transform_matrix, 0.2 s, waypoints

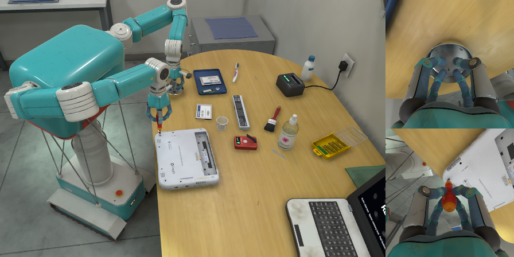R 442 -20 876, 1 -1 -100, 62 -79 1, 17, tips 0 -16 122, 14 0 122, 0 14 122, -16 0 122. L 332 292 775, 0 0 -100, 58 -82 0, 22, tips 0 18 123, 18 0 123, 0 -18 123, -18 0 123. Base. Camera 921 -764 1674, -30 65 -69, 90 44 3
right matrix: 0.788 0.616 0.008 0.442 0.616 -0.788 -0.008 -0.020 0.002 0.011 -1.000 0.876; gripper: 0.017; thumb: 0.000 -0.016 0.122; index: 0.014 0.000 0.122; middle: 0.000 0.014 0.122; ring: -0.016 0.000 0.122
left matrix: 0.818 0.576 -0.003 0.332 0.576 -0.818 0.000 0.292 -0.002 -0.002 -1.000 0.775; gripper: 0.022; thumb: 0.000 0.018 0.123; index: 0.018 0.000 0.123; middle: 0.000 -0.018 0.123; ring: -0.018 0.000 0.123
base: 0.000 0.000 0.000

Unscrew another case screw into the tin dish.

right matrix: 0.386 0.922 0.017 0.442 0.923 -0.386 -0.007 -0.021 0.000 0.018 -1.000 0.871; gripper: 0.002; thumb: 0.000 0.014 0.099; index: -0.025 0.007 0.086; middle: 0.004 -0.026 0.083; ring: 0.023 0.007 0.087
left matrix: 0.818 0.576 -0.003 0.332 0.576 -0.818 0.001 0.292 -0.002 -0.002 -1.000 0.775
base: 0.000 0.000 -0.001
